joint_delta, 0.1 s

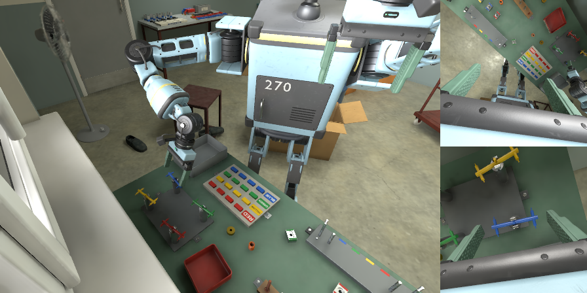R joints 101 65 -123 125 42 -70 112, 388 -360 873, 33 -24 -91, -59 -81 0, 110. L joints 133 16 -82 66 -67 115 -122, 474 98 1338, -1 0 -100, 0 -100 0, 110. Torso joints 494. Base. Camera 921 -23 1509, -74 -22 -64, -29 96 1

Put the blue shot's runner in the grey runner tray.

R487494499491487509504500 L500500500499500500500500 B500500500
